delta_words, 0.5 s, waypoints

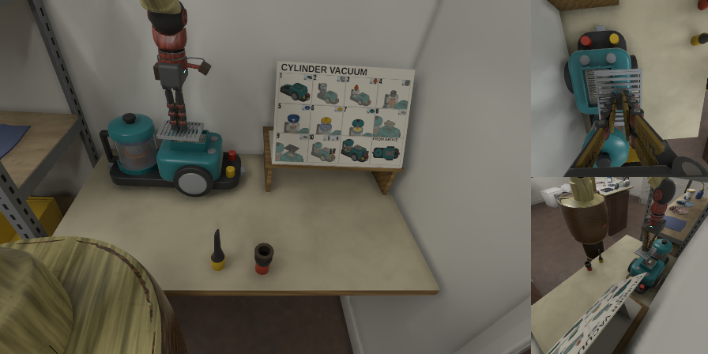R -211 458 747, -1 100 -1, 0 -1 -100, 11. Camera 703, 5 65 76, 100 -8 0

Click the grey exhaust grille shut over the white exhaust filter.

R right 11 down 25 away 53 ccw 1 close 11
